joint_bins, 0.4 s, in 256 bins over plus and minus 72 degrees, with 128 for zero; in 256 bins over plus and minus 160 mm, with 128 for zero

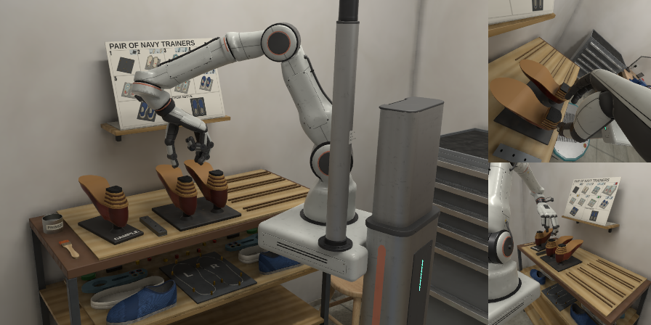R joints -31 19 95 -63 115 103, 516 143 228, 1 0 -100, -27 -96 0, 64, tips 21 24 176, 34 109 178, 9 109 178, -14 57 94, -30 56 85. Torso joints 530. Base. Camera -713 1256 717, 63 -72 -29, -75 -66 0

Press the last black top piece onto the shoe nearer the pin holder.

126 121 127 122 139 121 131 128 128 128 128 128 128 128 128 128 128 128 128 128 128 128 128 128 128 128
